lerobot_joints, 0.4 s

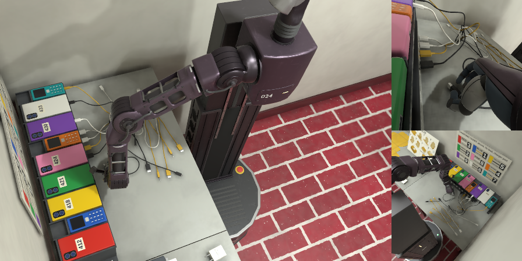R joints -3 69 -68 66 89 -62 -146, 18 -511 12, -24 -35 -91, -83 56 0, 9, tips 14 25 90, 15 55 92, 5 37 62, -9 34 56, -18 32 50. Torso joints 840. Base. Camera 743 -591 1450, -47 26 -84, 31 94 12
{"j1.pos": -2.8, "j2.pos": 69.3, "j3.pos": -68.0, "j4.pos": 65.6, "j5.pos": 88.9, "j6.pos": -61.5, "j7.pos": -146.2, "grip.pos": 11, "thumb_x.pos": 14.4, "thumb_y.pos": 24.6, "thumb_z.pos": 90.4, "index_x.pos": 14.8, "index_y.pos": 54.8, "index_z.pos": 91.6, "middle_x.pos": 5.0, "middle_y.pos": 36.9, "middle_z.pos": 62.3, "ring_x.pos": -8.5, "ring_y.pos": 33.9, "ring_z.pos": 55.7, "little_x.pos": -17.9, "little_y.pos": 32.5, "little_z.pos": 49.7, "t1.pos": 839.8, "forward.pos": 0.0, "left.pos": 0.0, "turn_left.pos": 0.0}

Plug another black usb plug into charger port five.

{"j1.pos": -2.0, "j2.pos": 66.0, "j3.pos": -67.7, "j4.pos": 60.5, "j5.pos": 88.7, "j6.pos": -61.7, "j7.pos": -148.3, "grip.pos": 11, "thumb_x.pos": 14.5, "thumb_y.pos": 24.4, "thumb_z.pos": 90.4, "index_x.pos": 14.8, "index_y.pos": 54.8, "index_z.pos": 91.5, "middle_x.pos": 5.0, "middle_y.pos": 36.9, "middle_z.pos": 63.0, "ring_x.pos": -8.6, "ring_y.pos": 33.9, "ring_z.pos": 55.6, "little_x.pos": -17.7, "little_y.pos": 32.4, "little_z.pos": 49.6, "t1.pos": 839.8, "forward.pos": 0.0, "left.pos": 0.0, "turn_left.pos": 0.0}
